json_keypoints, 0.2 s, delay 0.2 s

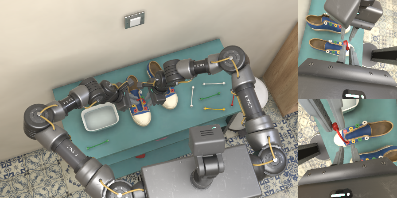R 509 48 939, 0 32 -95, 100 3 1, 22. L 502 110 994, 2 -62 -79, -100 -3 0, 11. Base. Camera -175 261 2674, 37 -11 -92, -23 -97 3
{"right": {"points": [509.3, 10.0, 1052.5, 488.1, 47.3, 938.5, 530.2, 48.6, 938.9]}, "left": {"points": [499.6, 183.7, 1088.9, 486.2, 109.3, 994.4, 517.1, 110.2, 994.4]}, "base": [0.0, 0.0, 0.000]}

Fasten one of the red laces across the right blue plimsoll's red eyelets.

{"right": {"points": [511.2, 26.0, 1051.1, 491.9, 65.3, 937.4, 533.9, 66.6, 938.5]}, "left": {"points": [499.8, 184.4, 1089.0, 491.8, 110.1, 994.6, 511.9, 110.7, 994.5]}}
